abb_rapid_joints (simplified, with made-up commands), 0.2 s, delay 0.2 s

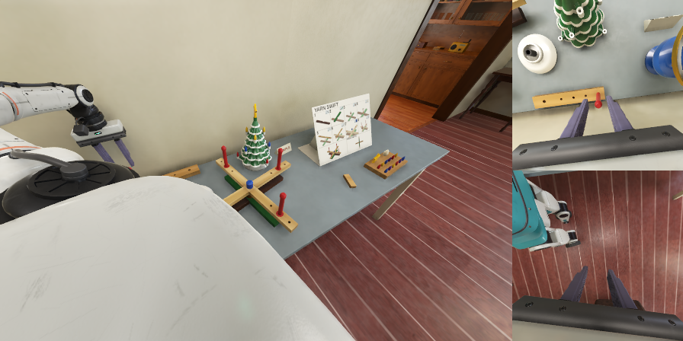R joints 102 72 -66 127 -63 115 -4, 300 -300 364, 0 0 -100, 92 -40 0, 47. L joints 72 123 -97 64 109 -75 20, 29 777 169, 0 0 -100, -99 15 0, 44. Torso joints 391. Base. Head 52 43. Camera 122 65 606, 45 57 -68, 78 -62 0
T_ROB_R: MoveAbsJ [102.0,71.6,-65.6,127.5,-63.4,115.1,-3.7], v10, fine, tool0;
T_ROB_R: g_MoveTo 47.0;
T_ROB_L: MoveAbsJ [71.7,122.7,-96.9,64.3,109.3,-74.8,19.9], v10, fine, tool0;
T_ROB_L: g_MoveTo 43.7;
Set_torso [391.4];
Set_base [0.0,0.0,0.0];
Set_head [51.5,43.1];

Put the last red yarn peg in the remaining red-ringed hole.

T_ROB_R: MoveAbsJ [102.0,71.7,-65.6,127.6,-63.3,115.1,-3.8], v10, fine, tool0;
T_ROB_L: MoveAbsJ [75.2,117.3,-102.3,55.7,110.8,-73.4,16.0], v200, fine, tool0;
